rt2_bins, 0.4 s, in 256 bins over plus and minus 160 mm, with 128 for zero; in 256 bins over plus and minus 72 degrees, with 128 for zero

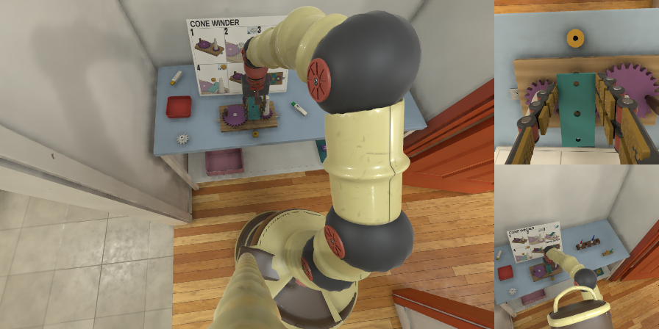R 527 296 91, 0 -1 -100, -35 94 -1, 49. Camera 31 208 787, 35 8 -93, 23 -97 0

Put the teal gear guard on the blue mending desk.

0 119 146 159 131 124 128 178
